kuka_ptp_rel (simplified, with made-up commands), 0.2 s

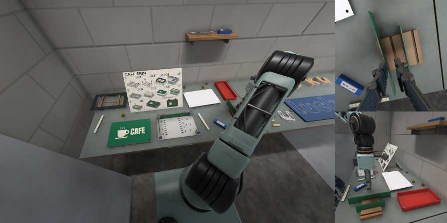R joints 49 54 -1 63 1 65 -50, 446 -479 115, 0 2 -100, 0 -100 -2, 18. Torso joints 378. Base. Head -8 50. Camera -4 124 690, 63 -9 -77, -15 -99 0

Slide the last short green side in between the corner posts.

PTP_REL {A1 1.41, A2 4.94, A3 -0.12, A4 -7.88, A5 -0.04, A6 2.71, A7 -1.33}
